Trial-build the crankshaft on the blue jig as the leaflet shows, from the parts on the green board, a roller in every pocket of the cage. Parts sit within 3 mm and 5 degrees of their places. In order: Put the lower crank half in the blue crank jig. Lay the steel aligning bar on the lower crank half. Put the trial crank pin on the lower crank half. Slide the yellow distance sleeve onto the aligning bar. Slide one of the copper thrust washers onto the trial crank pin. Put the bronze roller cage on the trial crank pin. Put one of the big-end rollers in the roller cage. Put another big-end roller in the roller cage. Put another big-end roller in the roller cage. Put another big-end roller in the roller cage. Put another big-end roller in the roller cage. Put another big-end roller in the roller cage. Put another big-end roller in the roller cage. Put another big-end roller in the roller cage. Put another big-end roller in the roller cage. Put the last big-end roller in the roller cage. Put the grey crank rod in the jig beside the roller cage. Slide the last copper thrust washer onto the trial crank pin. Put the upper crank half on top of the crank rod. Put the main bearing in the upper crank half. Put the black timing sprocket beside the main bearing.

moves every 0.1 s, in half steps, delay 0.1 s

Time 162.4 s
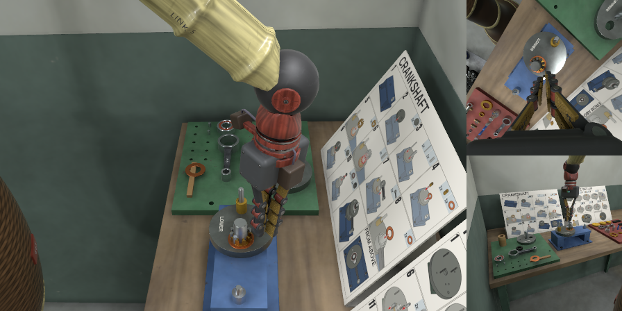C540 R506647385490599504576505564005e430514386

R488500504500504500500
R486500504
R486500502500502500500
R488500502500502500500
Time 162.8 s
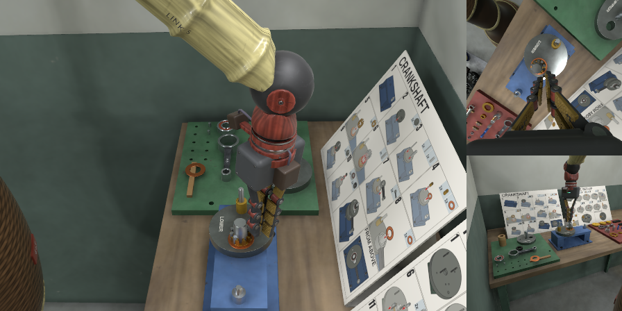C540 R505648385490599504577505563005e429513386

R490500502500504500500
R492498502
R492498502
R492500502
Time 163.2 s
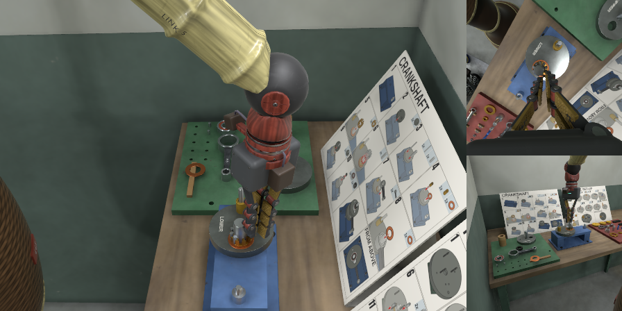C540 R503648385490599504579505562005e428513386

R492502504
R494502502
R496500502
R496500500
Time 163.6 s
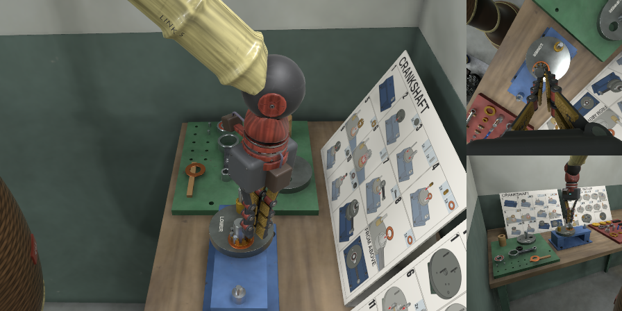C540 R502649386490599504579505562005e428513387

R496502502
R496502502
R498502502
R498500500
